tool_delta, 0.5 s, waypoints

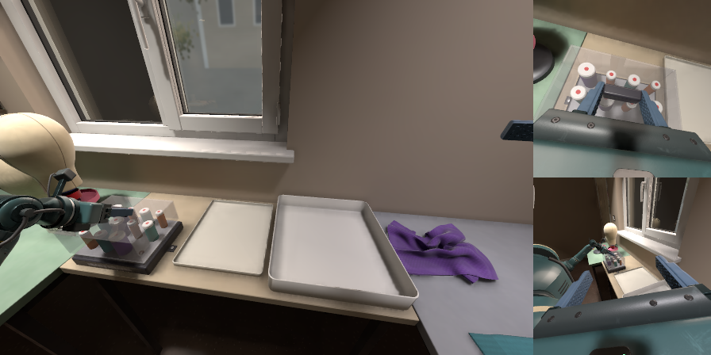R 251 63 143, -87 7 49, 48 -17 86, 110. L -439 346 404, 10 64 76, 99 0 -14, 60. Base. Camera 492, 0 50 87, 100 0 0

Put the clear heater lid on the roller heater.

R500500500 L487501510500500500480 B500500500
